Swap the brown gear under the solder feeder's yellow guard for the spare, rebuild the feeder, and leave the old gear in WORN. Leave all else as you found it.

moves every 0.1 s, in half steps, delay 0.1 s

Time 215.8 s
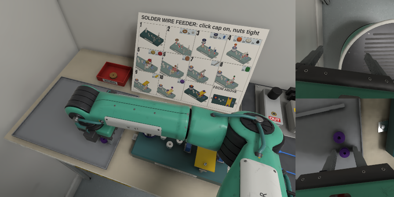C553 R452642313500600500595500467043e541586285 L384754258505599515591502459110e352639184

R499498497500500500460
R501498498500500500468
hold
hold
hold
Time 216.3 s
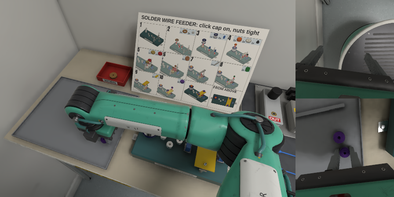C553 R452642313500600500595500467025e541586285 L384754258505599515591502459110e352639184

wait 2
R499478497
R501452498
R504424500502494501500
R514404497500486500500
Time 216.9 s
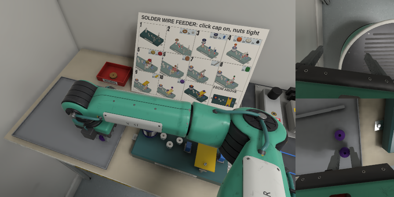C553 R452633313500600500595500469025e542581287 L384754258505599515591502459110e352639184

R538394497500482500500
R567400496500484500500
R598424494500484500500
R620454494498484499500
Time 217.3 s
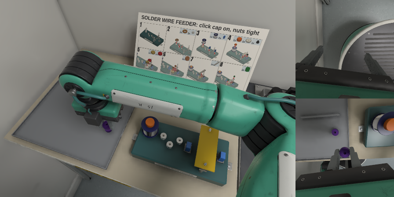C553 R462614312499600501598501480025e549571285 L384754258505599515591502459110e352639184

R630478494498484499500
R633492493499484497500
R634498491501482498500
R631498493501484498500
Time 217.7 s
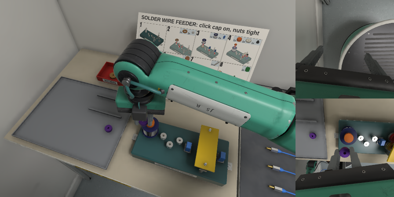C553 R491610311500600500600500492025e569566270 L384754258505599515591502459110e352639184

R631500493501484498500
R630502494498484499500
R629506494498484499500
R620512494501484498500
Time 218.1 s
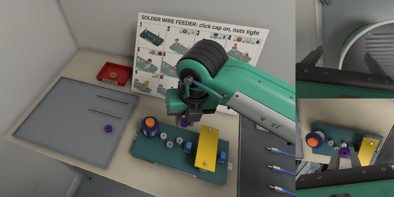C553 R523611310499600500600501506025e588564244 L384754258505599515591502459110e352639184

R587520494501482498500
R551524498501484498500
R520518500501490498500
hold
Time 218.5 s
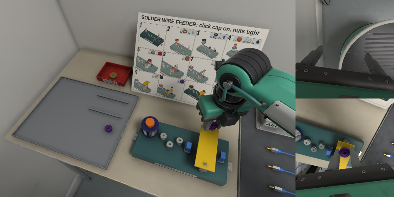C553 R536615310500600500599500517025e592565235 L384754258505599515591502459110e352639184

R498498499
hold
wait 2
R494496500
hold
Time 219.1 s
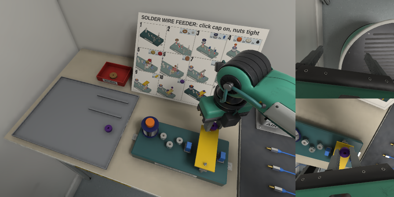C553 R537616310500600500599500517025e592565235 L384754258505599515591502459110e352639184

hold
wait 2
R496500498
R497504497
R499506497
